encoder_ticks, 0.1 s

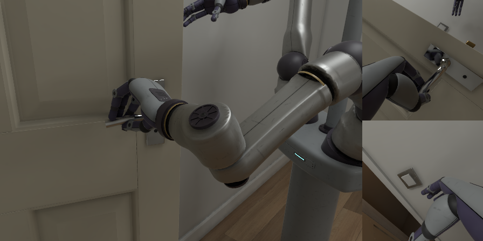R joints -26 -21 128 98 -36 -33, 394 -203 1164, 73 53 -44, 58 -81 -1, 106, tips 16 -12 136, 28 115 137, 6 116 138, -18 116 134. L joints 24 49 65 -109 -78 42, 678 273 1020, 49 -60 -63, -7 69 -72, 4, tips 17 -39 136, 23 -57 137, 5 -62 138, -12 -56 133. Camera 735 917 1282, -23 -90 -38, -97 24 2
1750,1806,3505,3164,1640,1668,106,16,-12,136,28,115,137,6,116,138,-18,116,134,2326,2611,2782,809,1158,2529,4,17,-39,136,23,-57,137,5,-62,138,-12,-56,133

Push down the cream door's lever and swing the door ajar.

1751,1806,3505,3164,1640,1668,106,16,-12,136,28,115,137,6,116,138,-18,116,134,2326,2612,2777,809,1158,2533,0,18,-39,136,23,-58,137,5,-63,138,-12,-58,133
